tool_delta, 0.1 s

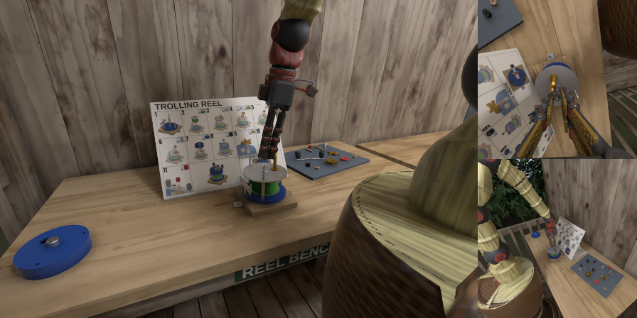R 72 205 564, -16 99 -1, 9 0 -100, 15. Camera 361, -1 38 93, 100 1 0

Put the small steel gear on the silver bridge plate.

R501501503500500500493
